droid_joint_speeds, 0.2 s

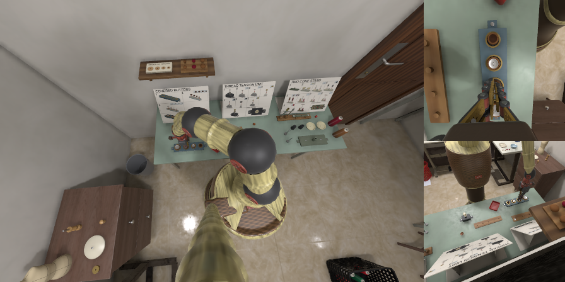R joints -38 28 78 49 0 24 133, 439 326 49, 0 0 -100, -100 8 0, 1. Torso joints 413. Base. Camera 32 187 1128, 35 -6 -93, -17 -99 0

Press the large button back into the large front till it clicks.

[0.00, 0.12, -0.04, -0.07, 0.00, -0.01, 0.00, 1.00, -0.001, 0.000, 0.000, 0.00]
